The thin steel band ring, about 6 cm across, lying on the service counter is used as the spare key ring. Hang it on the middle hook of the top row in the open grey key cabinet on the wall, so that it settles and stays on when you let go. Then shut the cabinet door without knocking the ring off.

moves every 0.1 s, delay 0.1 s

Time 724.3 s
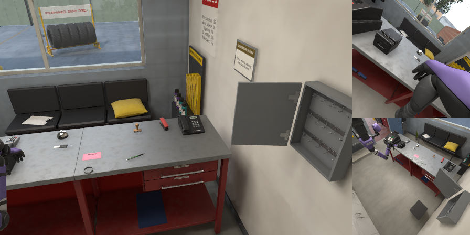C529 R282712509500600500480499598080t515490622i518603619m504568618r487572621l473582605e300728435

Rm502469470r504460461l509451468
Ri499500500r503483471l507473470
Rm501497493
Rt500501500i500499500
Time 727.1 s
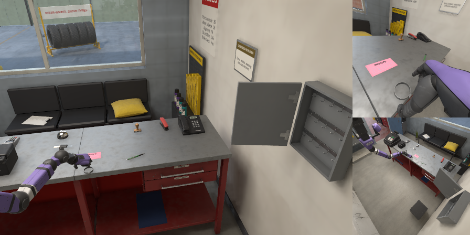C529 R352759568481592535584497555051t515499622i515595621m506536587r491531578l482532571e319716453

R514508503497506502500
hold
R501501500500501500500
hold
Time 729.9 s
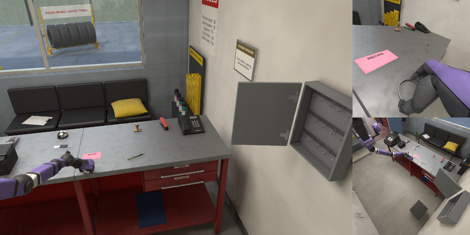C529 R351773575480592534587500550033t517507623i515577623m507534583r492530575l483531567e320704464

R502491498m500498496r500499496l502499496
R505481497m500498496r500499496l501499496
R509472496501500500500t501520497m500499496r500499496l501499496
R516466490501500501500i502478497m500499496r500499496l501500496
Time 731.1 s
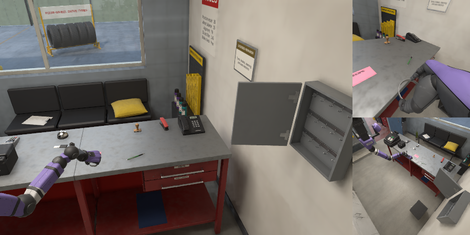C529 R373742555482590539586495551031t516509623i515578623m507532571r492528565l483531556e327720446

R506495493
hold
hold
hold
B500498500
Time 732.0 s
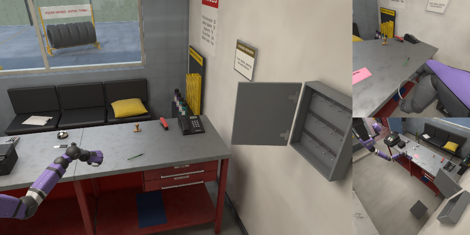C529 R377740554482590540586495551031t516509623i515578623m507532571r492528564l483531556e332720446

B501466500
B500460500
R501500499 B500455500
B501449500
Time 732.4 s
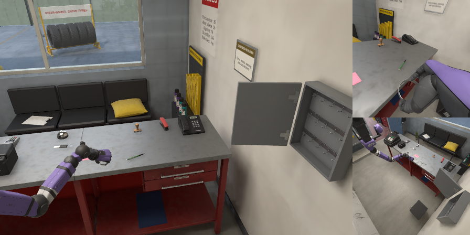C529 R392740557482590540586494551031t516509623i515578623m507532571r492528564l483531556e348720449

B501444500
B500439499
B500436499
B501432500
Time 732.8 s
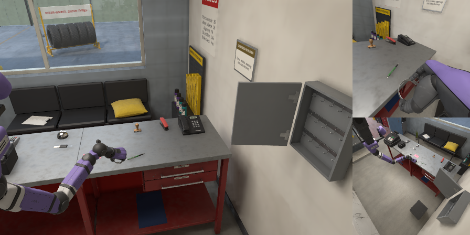C529 R416740562482590540586494551031t516509623i515578623m507532571r492528564l483531556e372720454

B502429500
B501427500
B500426500
B501425500
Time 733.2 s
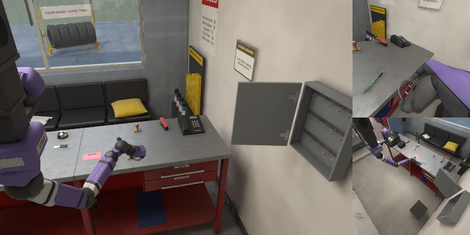C529 R445740569482590540586494551031t516509623i515578623m507532571r492528564l483531556e402720461

B502424500
B501424500
B500424500
B501426499
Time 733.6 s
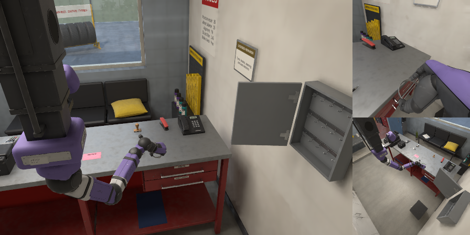C529 R476740575482590540586494551031t516509623i515578623m507532571r492528564l483531556e433720467

B501428499
B501432500
B501435500
B501438500
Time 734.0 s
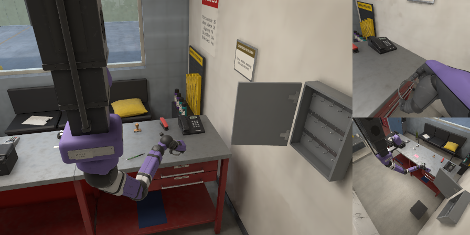C529 R505740581482590540586494551031t516509623i515578623m507532571r492528564l483531556e461720473

Rt502519496m500500499r500501498 B501442500
B501448500
B500453500
B500459500
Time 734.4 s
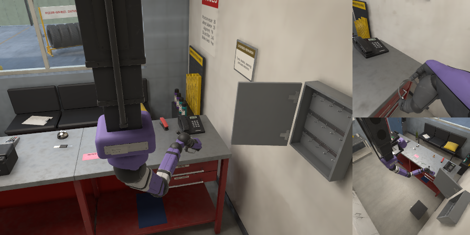C529 R528740587482590540586494551031t518510623i515579623m507532570r492528564l483531556e483720478

B501465500
B501471500
B500477500
Rt499518497 B500484500
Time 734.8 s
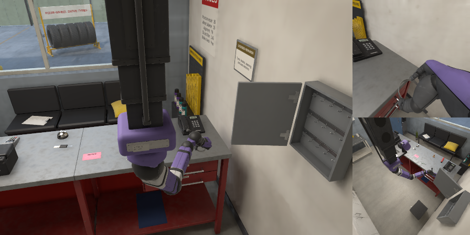C529 R542740590482590540586494551031t518510623i515579623m507532570r492528564l483531556e496720481

B500492500
hold
hold
hold
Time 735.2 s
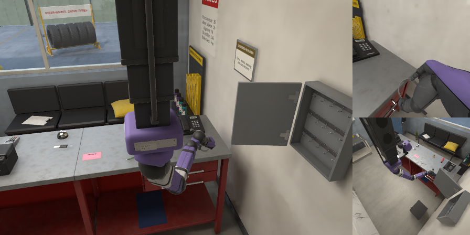C529 R544740590482590540586495551031t518510623i515579623m507532570r492528564l483531556e498720481

hold
R512500488503503498500
R524499475507505495500
R533500462509507493500t498518496
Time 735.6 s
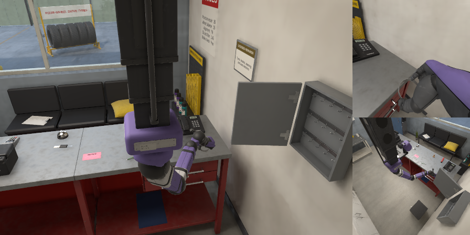C529 R549740585487589544588490547031t518510623i515579623m507532570r492528564l483531556e497723477

R534497459510508492500
R535496457510509492500
R535496456510509492500
R534495456510510491500
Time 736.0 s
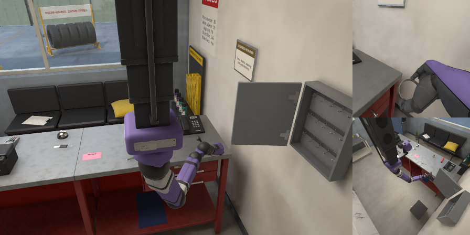C529 R562739570501583555590476536031t516510623i515579623m507532570r492528564l483531556e496731461

R534493455510510491500
R532492455510510491500
R533490455510510491500
R531489456509510491500
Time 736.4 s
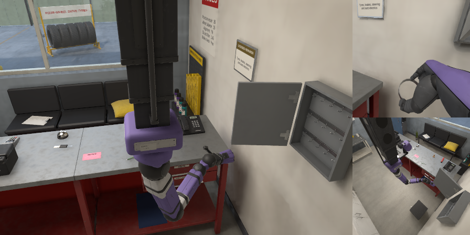C529 R577735552519573565590460518031t516510623i515579623m507532570r492528564l483531556e493735448

R531486456509510490500
R531483457509510490500
R531481458509510490500
R531476462510509490500
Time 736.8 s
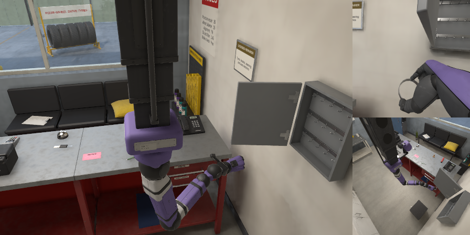C529 R592727531540559570584445498031t516510623i515579623m507532570r492528564l483531556e490737441

R530473464509509490500
R529468467509509490500
R529464471509508490500
R528461474508508490500
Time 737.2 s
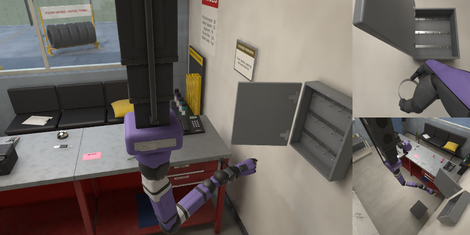C529 R604716519554545571575437482031t516510623i515579623m507532570r492528564l483531556e492737440

R528459477508508490500
R527457479508507490500
R527456481508507490500
R526454483508506490500
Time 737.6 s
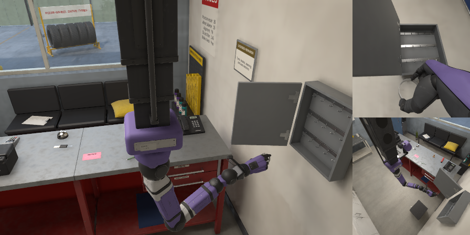C529 R616697509567528569563430467031t516510623i515579623m507532570r492528564l483531556e500735443

R525453486508506491500
R525453487507506491500
R524452489507506491500
R523452489507506491500
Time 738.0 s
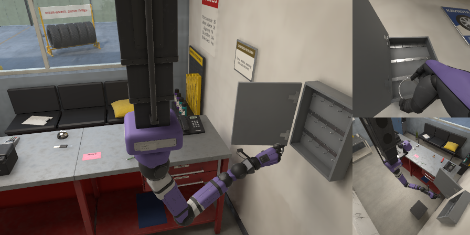C529 R626677503575511565550426455031t516510623i515579623m507532570r492528564l483531556e511731448

R523451489507506491500
R522450490507505491500
R522450491507505491500
R522450491507505491500
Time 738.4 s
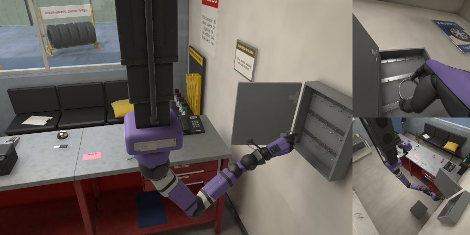C529 R637653498581493559535426443031t516510623i515579623m507532570r492528564l483531556e523723454

R521451491507505492500
R519453491506505493500t501518496
R516458492505505494500
R513466493504504495500
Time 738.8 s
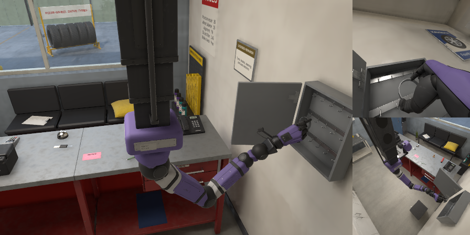C529 R644636494583480553524428435031t517510623i515579623m507532570r492528564l483531556e535713459

R510474495503502496500
R505485497502501497500
hold
hold
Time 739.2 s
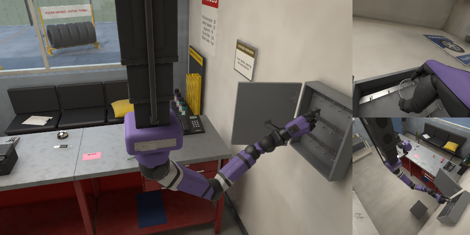C529 R648626492583474549518429432031t517510623i515579623m507532570r492528564l483531556e539708460

hold
hold
R510496501
R519492502
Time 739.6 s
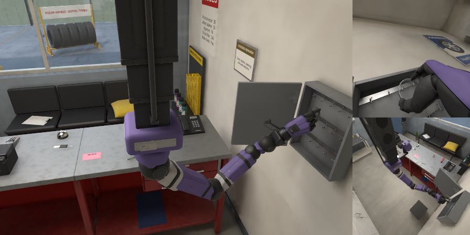C529 R649626492583474549518429432031t517510623i515579623m507532570r492528564l483531556e540707461

R523489503
R521492503
R519494503
R518497503
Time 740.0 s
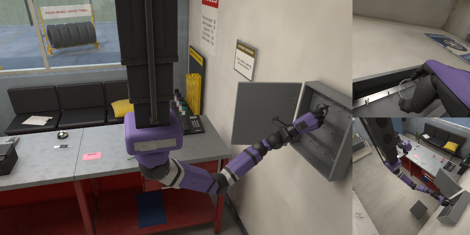C529 R659622494583474549518429432031t517510623i515579623m507532570r492528564l483531556e546700462

R516499504
R515501504
R511503503
R507506501
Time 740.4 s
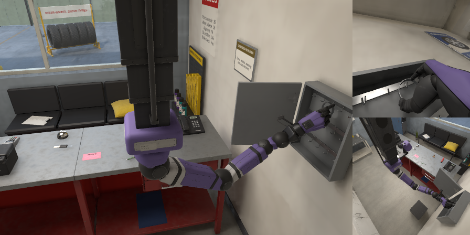C529 R664622495583474549518429432031t517510623i515579623m507532570r492528564l483531556e550695462

R503509500
R501509500
R500506500
R500504500t498517497
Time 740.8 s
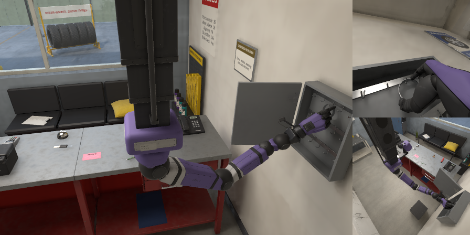C529 R665625495583474549518429432030t518511623i515580623m507532570r492528564l483531556e550695462

hold
hold
R500504500
R500505500t499513498i502482499
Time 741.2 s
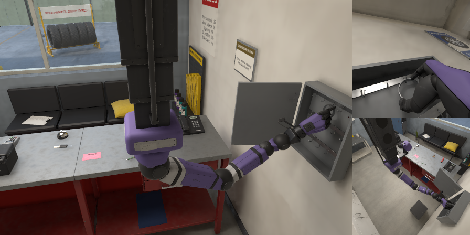C529 R665625495583474549518429432030t517511623i515580623m507532570r492528564l483531556e550695462

Rt499504500i500494500r500500499
Rt500499500i499500500r500500499
Rt500497500i499501500r499500500
Rt500496500i500502500r499500500
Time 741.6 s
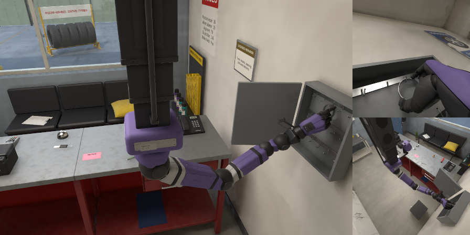C529 R665626495583474549518429432032t517509623i515582623m507532570r492528564l483531556e549696462

Rt500495500i501506500m500500502r500500502l500500502
Rt499490499i501512498m500501508r500500503l500500506
Rt498493499m500502509r500501509l500500509
R500500500m500502509r499501507l500500506
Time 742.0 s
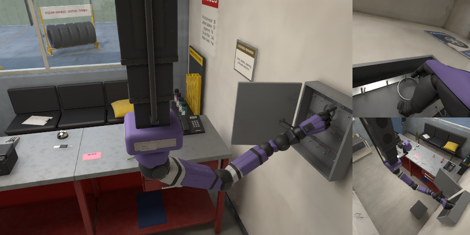C529 R665626495583474549518429432047t517500622i516592622m507533576r492529568l482531561e549696462

Rm500503508l500501508
R499500500m499502507r500501503
R491500498m499502505r500501503l500501506
R483500496m500501503r500501503l500501502
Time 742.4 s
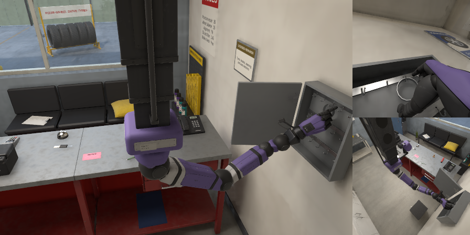C529 R664626495583474549518429432050t515500622i516594621m506536585r492530575l482531568e549697462

R478502495l500501502
R477503495r500501501l500501502
R474506495
R472508494
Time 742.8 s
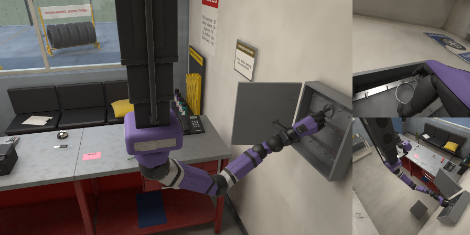C529 R654628493583474549518429432051t515500622i516594621m507536586r492531578l482532570e542705460

R472507494
R476506494
R486503497
R495502499
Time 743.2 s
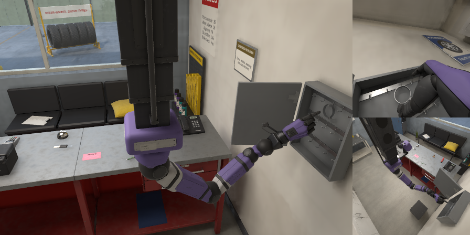C529 R644630491583474549518429432051t515500622i516594621m507536586r492531578l482532570e536712459

hold
R500500500
R498501501500501500500
R486507503496504500500
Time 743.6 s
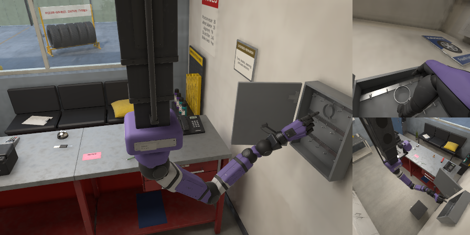C529 R644630491583474549518429432051t515500622i516594621m507536586r492531578l482532570e536713459

R472514506492507499500
R459521508489510499500
R454523509488512498500
R451524510487513498500
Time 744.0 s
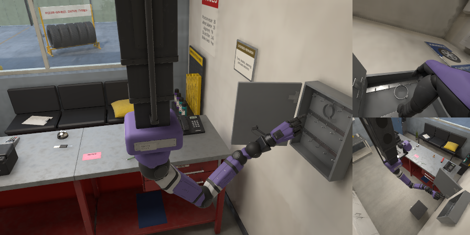C529 R629638493589479541508420441051t515500622i516594621m507536586r492532578l482532570e524721459

R451524510486513499500
R450523512486512499500
R450523512486512499500
R451523514486513499500
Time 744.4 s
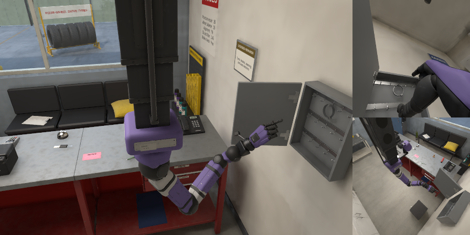C529 R609648497595485528498410457051t515500622i516594621m507536586r492532578l482532570e508730456

R452523515486513500500
R453522517486513500500
R454522518485512500500
R455521520485512500500
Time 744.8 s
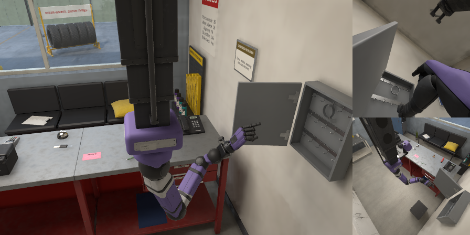C529 R589658504599489512492403478051t515500622i516594621m507536586r492532578l482532570e494734453

R457520520485512500500
R460519521485513500500
R463519522485513501500
R465518523485512501500
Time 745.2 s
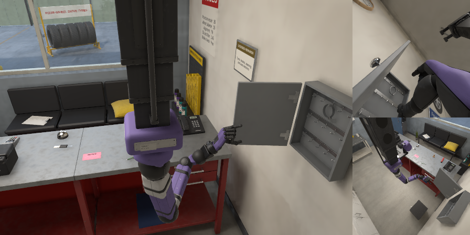C529 R572666511600491496491400501051t515500622i516594621m507536586r492532578l482532570e487735452

R469517524485511502500
R474517524485512502500
R479516526485512502500
R484515526485511502500
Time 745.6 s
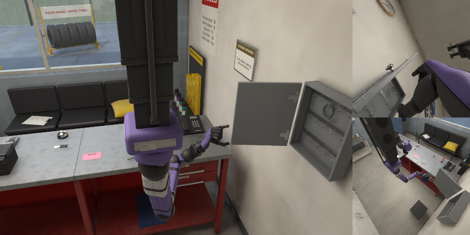C529 R560673521598491481495403523051t515500622i516594621m507536586r492532578l482532570e483734457

R489514525485511503500
R494514524485512504500
R499513522486512504500
R504512519486511504500
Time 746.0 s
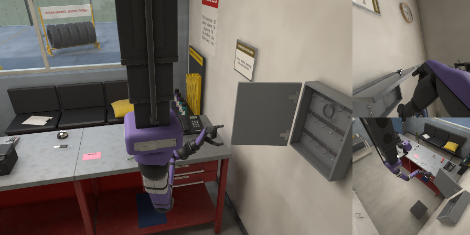C529 R557679531594490467505410544051t515500622i516594621m507536586r492532578l482532570e482731466

R509512515486512504500
R512511509488512504500
R514509504490511504500
R514507499491508503500
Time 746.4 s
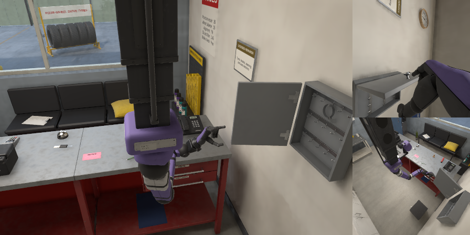C529 R562683534588488454519420557051t515500622i516594621m507536586r492532578l482532570e484727474

R511505498493506502500
R506503497497504502500
R502501499
R500500500500500500500
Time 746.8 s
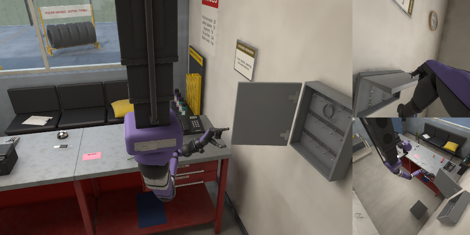C529 R565685533585487449524424560051t515500622i516594621m507536586r492532578l482532570e485726476

R500500500
hold
R501500500
R505502498498503501500
R509504495496505502500
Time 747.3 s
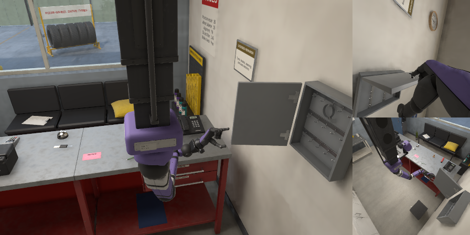C529 R565685533585486449524424560051t515500622i516594621m507536586r492532578l482532570e485726476

R511504492495507502500
R511504488495507502500
R512503484495508501500
R511503478495509501500
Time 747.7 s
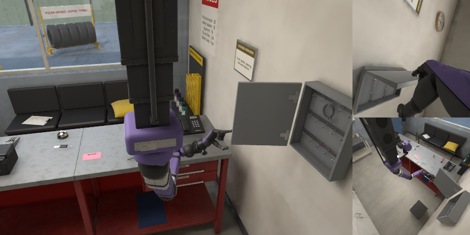C529 R569686529580485442532429563051t515500622i516594621m507536586r492532578l482532570e487726476

R509502473496509500500
R508501468497509500500
R510500463497509499500
R513500459497510499500
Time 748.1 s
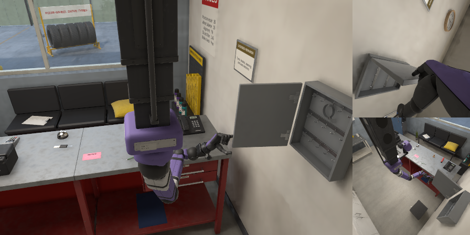C529 R573687517572481433541433562051t515500622i516595621m507536586r492532578l482532570e489728470

R516500455498510499500
R519500453499509500500
R522500452499509500500
R524500454500508500500
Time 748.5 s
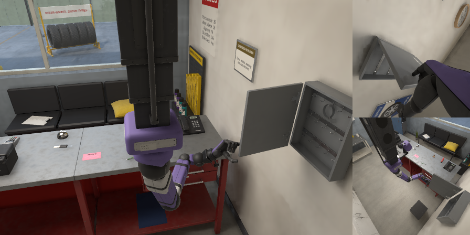C529 R580687498562479425548434558051t515500622i516595621m507536586r492532578l482532570e491732462

R528500457501507500500
R532500459501506501500
R536500462501505501500
R539500465501504502500
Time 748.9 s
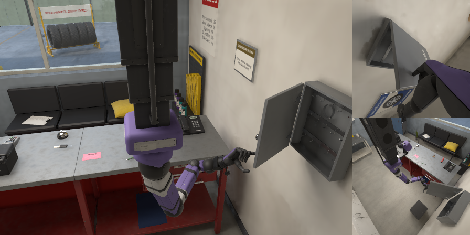C529 R591687480554480418554434552051t515500622i516595621m507536586r492532578l482532570e496733457

R542500469501503502500
R544499472501502502500
R544499477500502503500
R544499481500501503500
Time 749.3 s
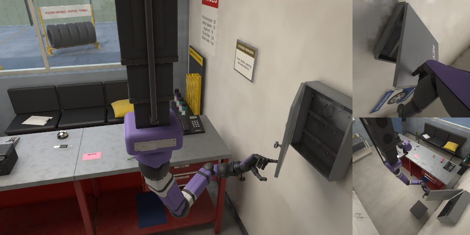C529 R609687467551482416558435549051t515500622i516595621m507536586r492532578l482532570e505731456

R543499486500500503500
R541499489500500504500
R538499493500499504500
R536499495500499503500
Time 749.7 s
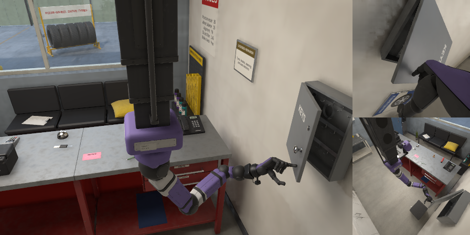C529 R626686461551484415562438548051t515500622i516595621m507536586r492532578l482532570e515726458

R533499497500499503500
R531499500500498503500
R528499501500498503500
R526499501499498503500
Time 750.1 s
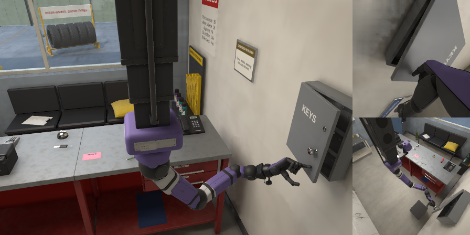C529 R640686460553486416563441550051t515500622i516595621m507536586r492532578l482532570e524720460

R523499502499499503500
R518500501500499502500
R510500501
R504500500500499501500
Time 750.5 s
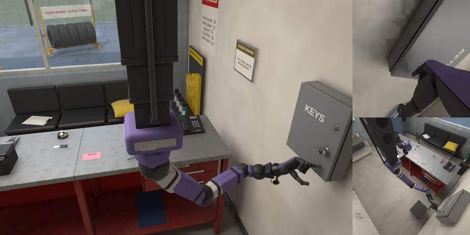C529 R649686461554487417564443551051t515500622i516595621m507536586r492532578l482532570e530716461

hold
hold
R483501496
R466503492t500496500i500504499
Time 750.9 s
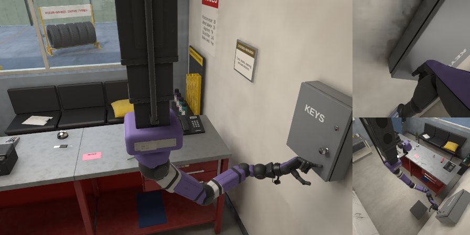C529 R649685461555488417565443551051t515500622i516595621m507536586r492532578l482532570e528718460

R452507489t500490500i500509497
R449505489
R448505489
R450505489
